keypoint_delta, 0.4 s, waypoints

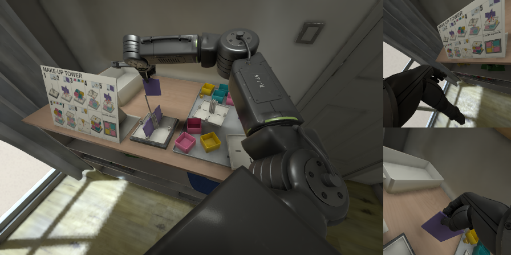R -203 301 546, -6 99 15, -10 -15 98, 0, tips 13 35 104, 20 44 105, 5 45 105, -8 34 48, -18 34 44. L -484 279 114, 0 100 0, 61 0 -79, 81, tips 13 10 103, 18 -89 104, 3 -90 105, -11 -90 102, -24 -88 86. Base. Head -38 49. Camera 527, 0 76 66, 100 0 0

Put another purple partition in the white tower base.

R449512418504499503515499503t507540471i494476485m498480485r500501499l500501499 L499500499501501501501500501 B500500500 E500500
